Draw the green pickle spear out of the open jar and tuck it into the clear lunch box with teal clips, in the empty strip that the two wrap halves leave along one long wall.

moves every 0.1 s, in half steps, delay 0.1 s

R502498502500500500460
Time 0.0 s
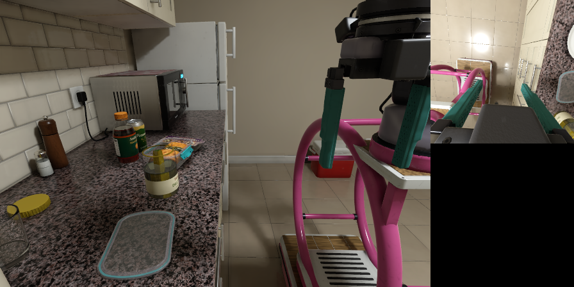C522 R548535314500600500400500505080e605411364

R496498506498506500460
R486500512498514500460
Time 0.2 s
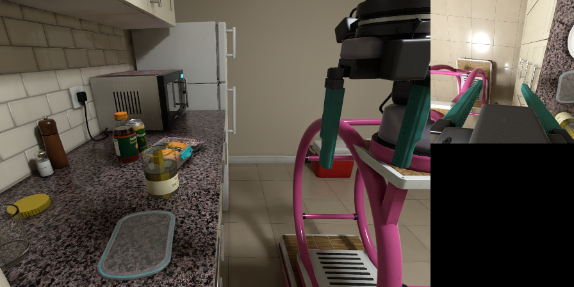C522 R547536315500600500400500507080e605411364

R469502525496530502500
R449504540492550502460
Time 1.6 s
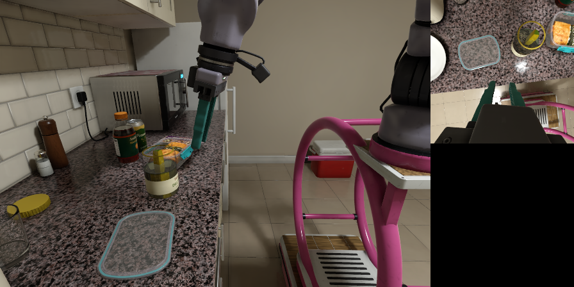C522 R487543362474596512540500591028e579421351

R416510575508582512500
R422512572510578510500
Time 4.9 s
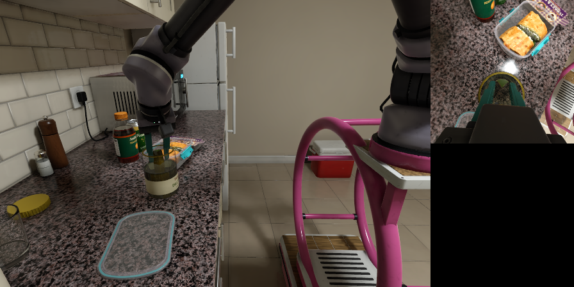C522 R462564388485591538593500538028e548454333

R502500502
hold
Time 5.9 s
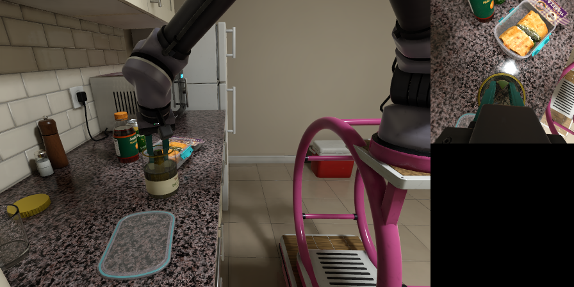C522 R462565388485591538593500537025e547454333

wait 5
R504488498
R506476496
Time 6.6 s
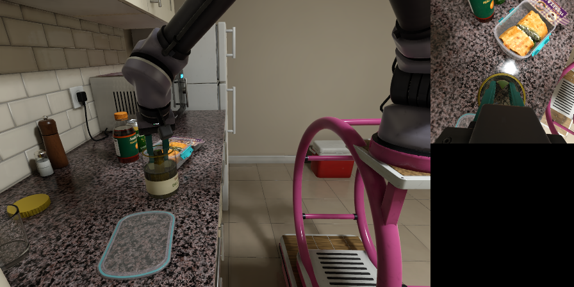C522 R462564388485591538593500537025e548454333

R506458492500498500500
R506442488502494498500
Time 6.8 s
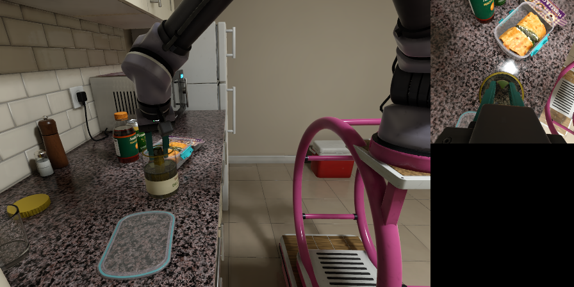C522 R462561387485591538593499537025e550452333

R502430484506482490500
R497424480511466480500
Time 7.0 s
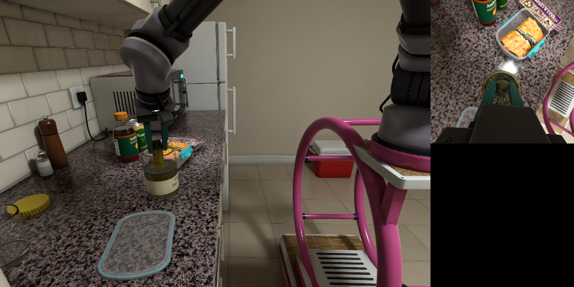C522 R462553385486591539590496543025e553448333

R489426478515450468500
R485430476517438461500
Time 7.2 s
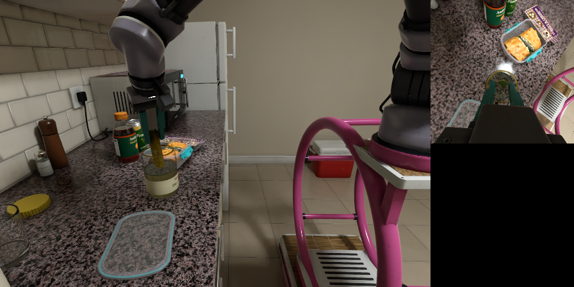C522 R461545382489590541580483558025e554446334

R483436477519434459500
R483442475519432457500
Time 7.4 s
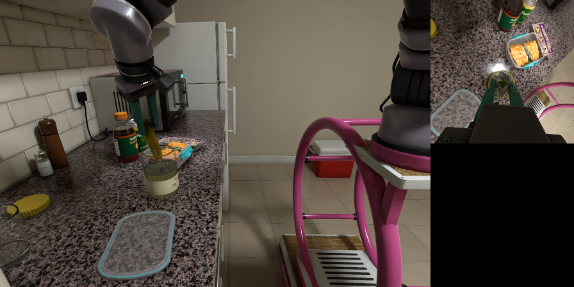C522 R459539380492589545560468574025e554446336

R483448479521432457500
R486454494521434459500
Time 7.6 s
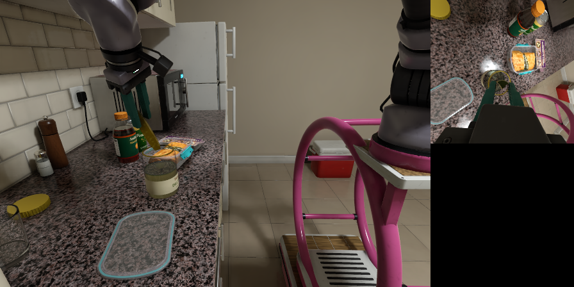C522 R457533377494587550534455583025e553446337

R487472526519434459500
R486494562517438461500
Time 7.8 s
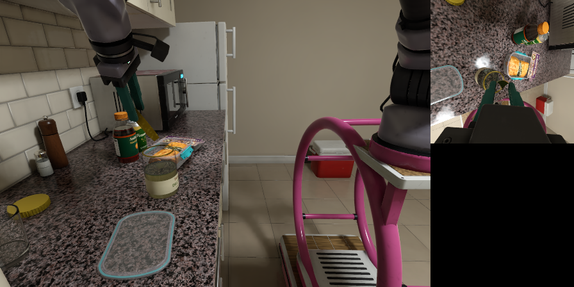C522 R455530379494584554505446584025e552446338

R485518591515448468500
R485536601513458476500
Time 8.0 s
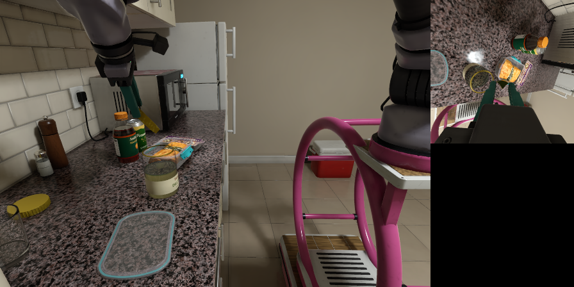C522 R453533391493581559477442578025e549446342

R485548605509470482500
R487554604506476486500
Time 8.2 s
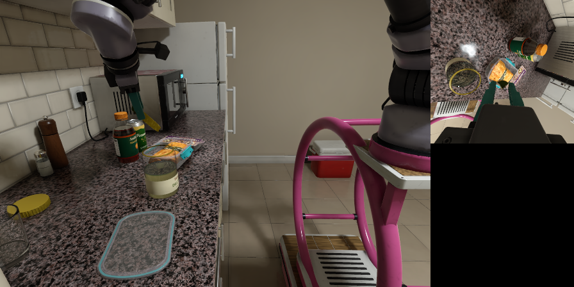C522 R452537399493580560468441574025e545448346

R487556602506478488500
R489556602506480490500
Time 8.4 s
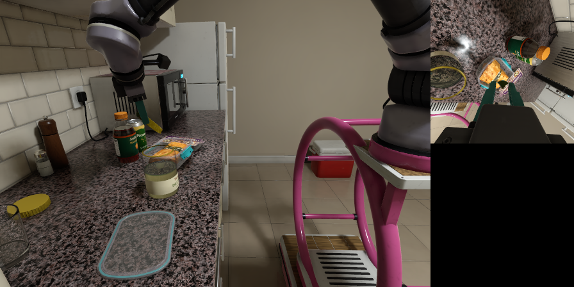C522 R450543410491579561459441570025e541451351

R489556598506482490500
R491550590506482490500
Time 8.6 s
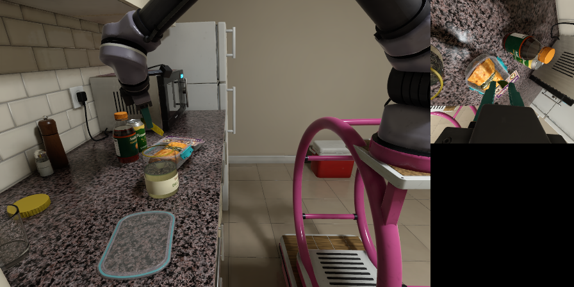C522 R449550421491578562452442566025e537454356

R494536568504486492500
R497522544502490496500
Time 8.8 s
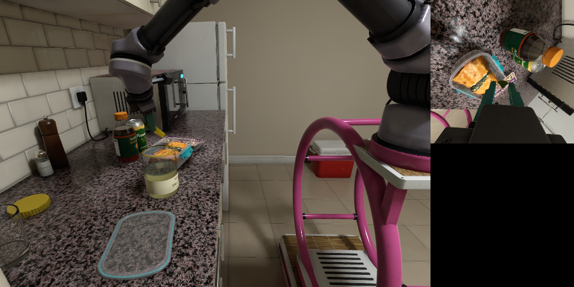C522 R448555429490577563446443562025e534457360

R499508522
hold
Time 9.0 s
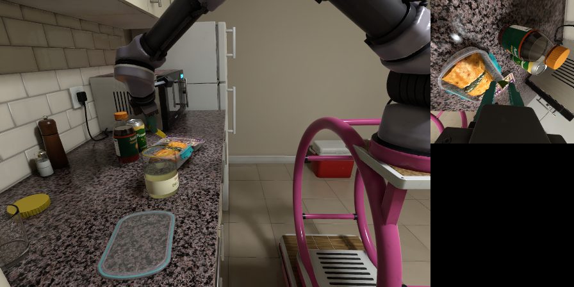C522 R448556431489577563445443561025e533458362

hold
hold
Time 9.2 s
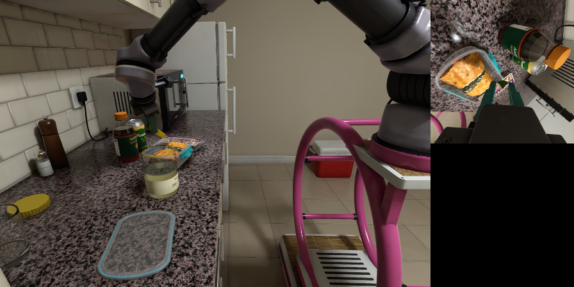C522 R447556431489577563445443561025e533458362

hold
hold
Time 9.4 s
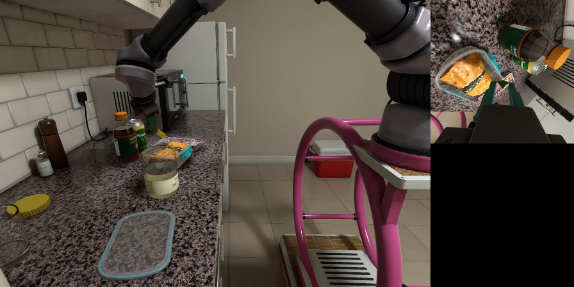C522 R447556431489577563445443561025e533458362

hold
hold
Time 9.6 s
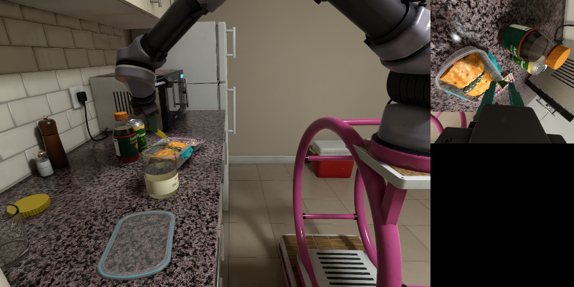C522 R447556431489577563445443561025e533458362

hold
hold
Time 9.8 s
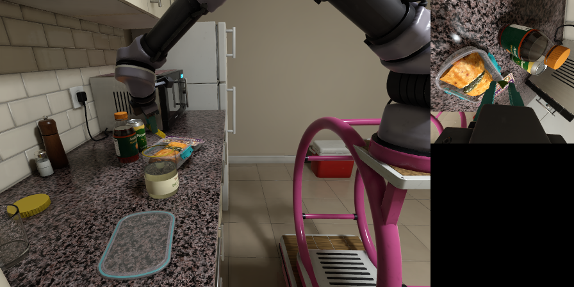C522 R447556431489577563445443561025e533458362

hold
hold
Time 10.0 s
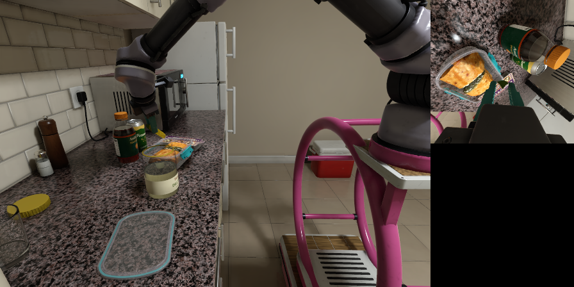C522 R447556431489577563445443561025e533458362

hold
hold
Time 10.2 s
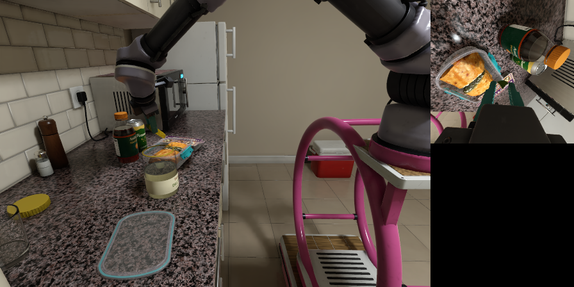C522 R447556431489577563445443561025e533458362

hold
hold
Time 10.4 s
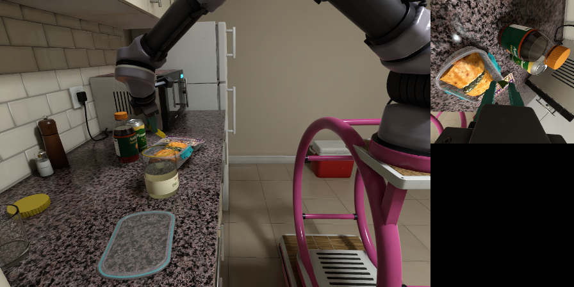C522 R447556431489577563445443561025e533458362

hold
hold
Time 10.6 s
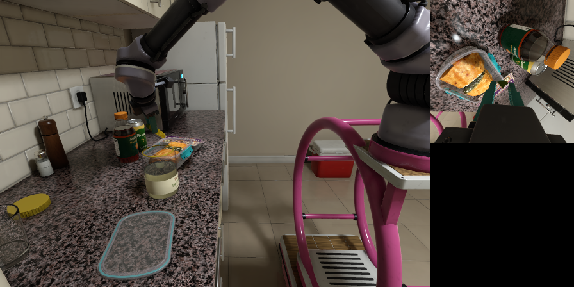C522 R447556431489577563445443561025e533458362

hold
hold
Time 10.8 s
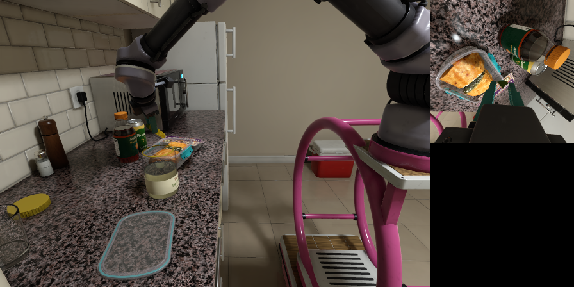C522 R447556431489577563445443561025e533458362

hold
hold
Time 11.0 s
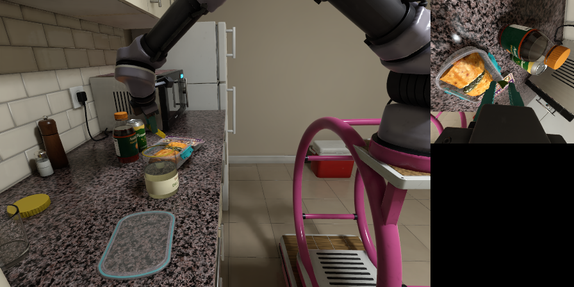C522 R447556431489577563445443561025e533458362

hold
hold
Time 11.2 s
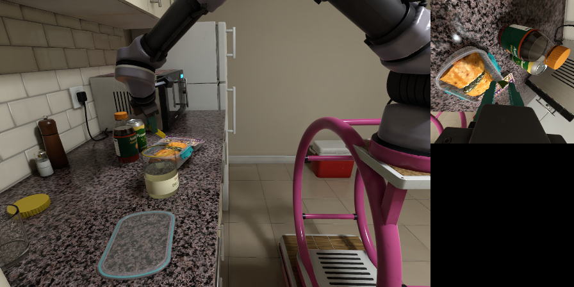C522 R447556431489577563445443561025e533458362

hold
hold
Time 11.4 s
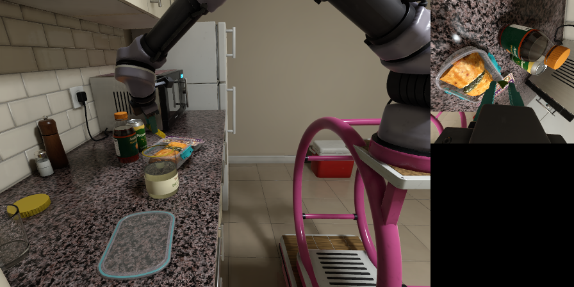C522 R447556431489577563445443561025e533458362

hold
R502504500
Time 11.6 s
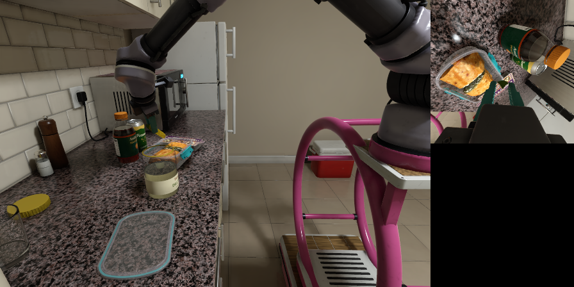C522 R447556431489577563445443561025e533458362

R502514502
R502530504
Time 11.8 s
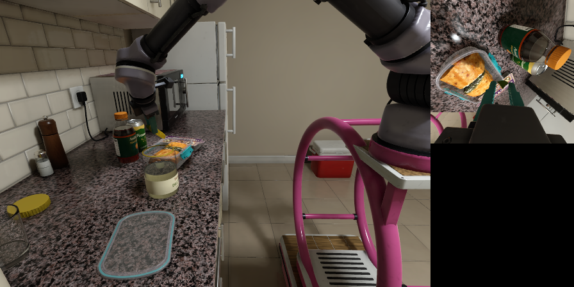C522 R447557431489577563445443561025e533458362

R502540504
R502542504
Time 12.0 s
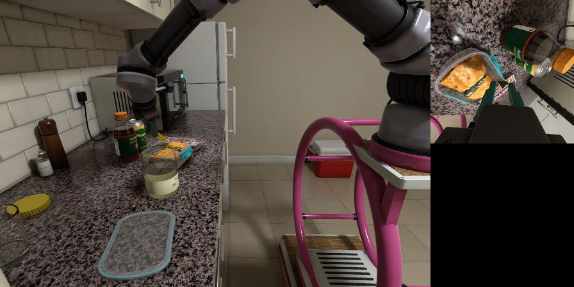C522 R447562432489577563445443561025e531461361

R502538504
R504532502
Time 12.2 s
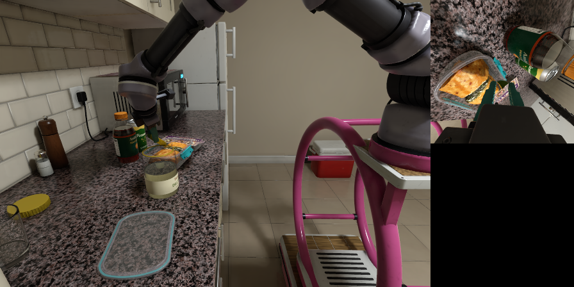C522 R447567432489577563445443561025e530464361

R502524500
R502516500
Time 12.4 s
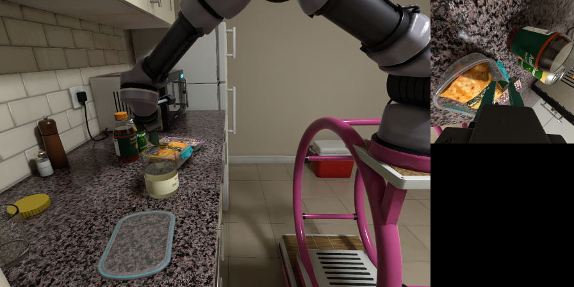C522 R447570432489577563445443561025e529465361

R502510502
hold
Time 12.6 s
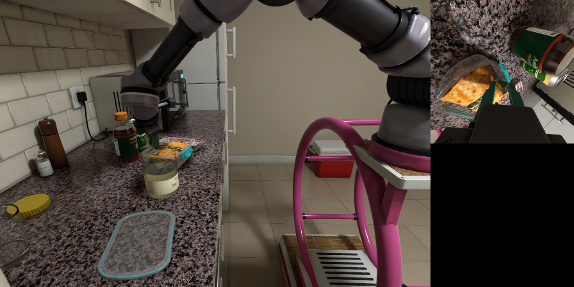C522 R447571432489577563445443561023e528466361

R502498502500500500508
hold
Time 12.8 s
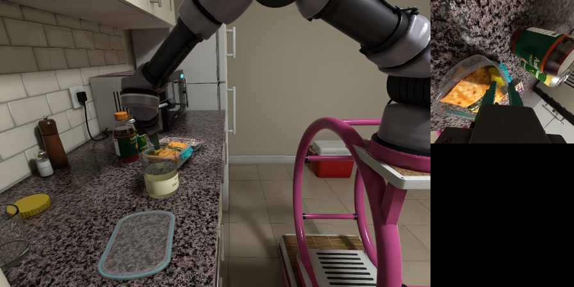C522 R447571432489577563445443561023e528466361

hold
hold
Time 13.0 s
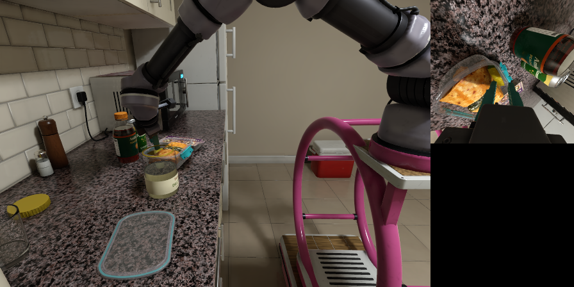C522 R447571432489577563445443561021e528466361

R502498500500500500497
hold
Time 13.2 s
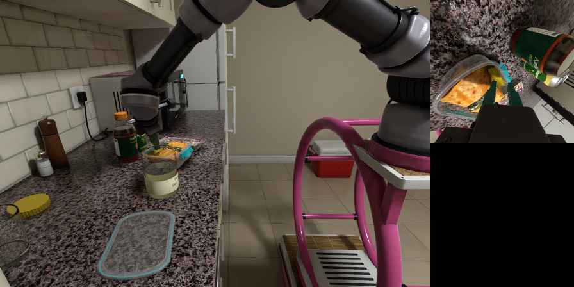C522 R447571432489577563445443561018e528466361

R502498500500500500497
hold
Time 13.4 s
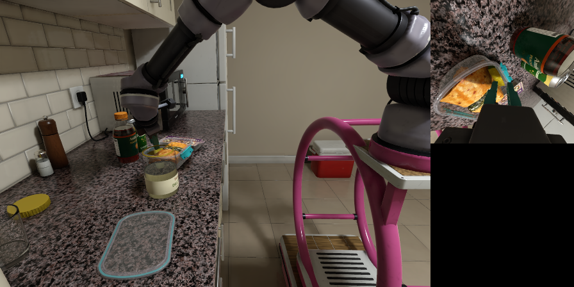C522 R447571432489577563445443561015e528466361

R502498502500500500497
hold
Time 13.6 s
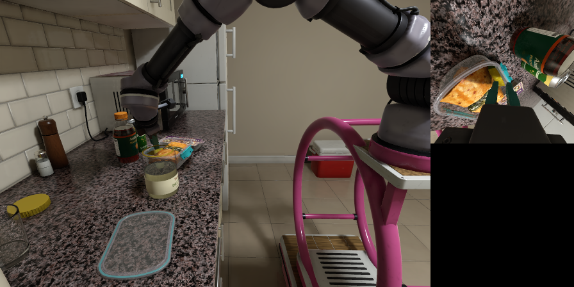C522 R447571432489577563445443561012e528467361

R502498502500500500497
hold
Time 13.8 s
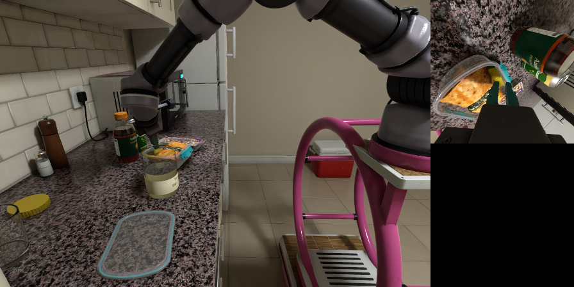C522 R447571432489577563444443560009e528467361

R502496500500500500497
hold
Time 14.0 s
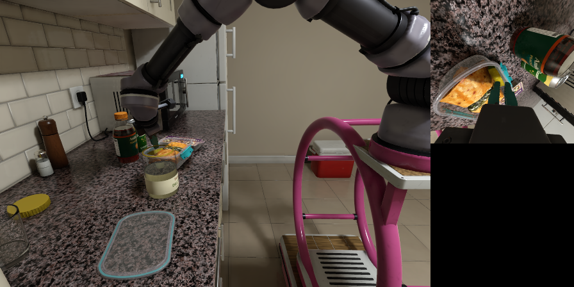C522 R447571432489577563444443560001e528467361

R502496502500500500497
R502498502
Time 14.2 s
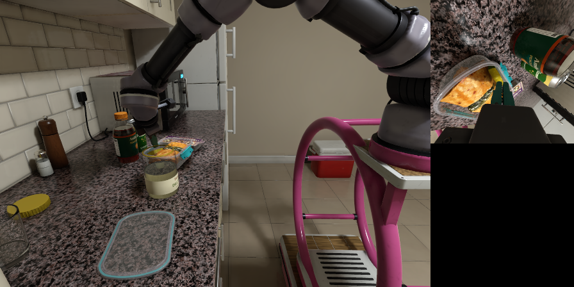C522 R447571432489577563444443560000e528467361

R502498502500500500531
hold
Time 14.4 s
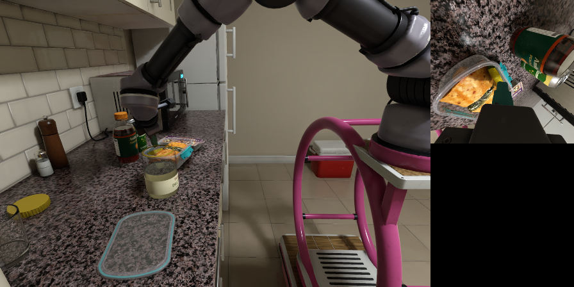C522 R447571432489577563444443560000e528467361

hold
hold
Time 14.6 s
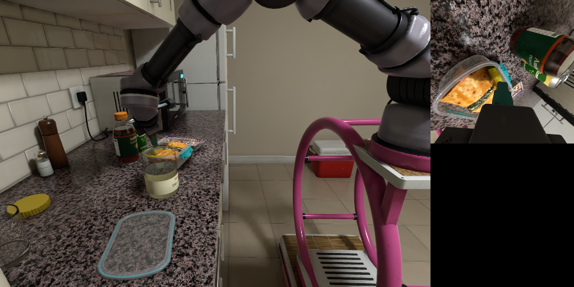C522 R447571432489577563444443560015e528467361

hold
hold
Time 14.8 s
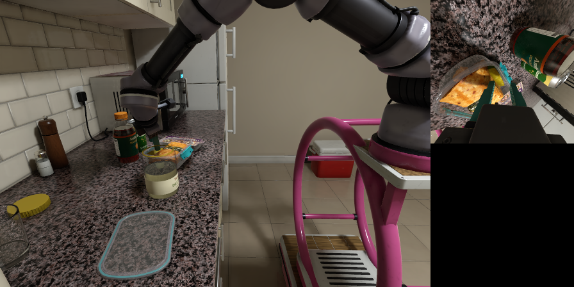C522 R447571432489577563444443560031e528467361

hold
R504492500
